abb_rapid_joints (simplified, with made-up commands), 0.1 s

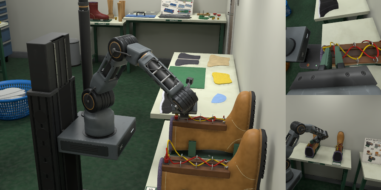R joints 28 27 93 41 98 44, 463 -76 192, -13 80 -58, 99 17 1, 12. Torso joints 369. Base. Camera 668 -1458 799, -25 90 -36, 96 26 0
MoveAbsJ [28.0,26.7,92.9,40.9,97.9,43.5], v10, fine, tool0;
g_MoveTo 12.2;
Set_torso [369.2];
Set_base [0.0,0.0,0.0];

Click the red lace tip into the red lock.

MoveAbsJ [26.0,25.0,96.7,41.9,95.3,43.4], v200, fine, tool0;
